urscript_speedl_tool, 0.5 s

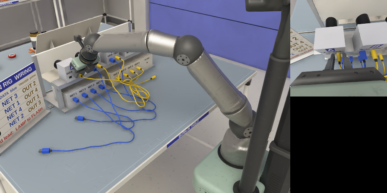R -301 578 1087, -45 79 42, 68 0 73, 25. Base. Camera 752, -1 54 84, 100 2 0

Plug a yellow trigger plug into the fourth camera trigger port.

speedl(in_tool([-0.007, 0.058, -0.077, -0.11, -0.03, 0.19]), a=5)
rq_move(198)
set_base([0.000, 0.000, 0.000])
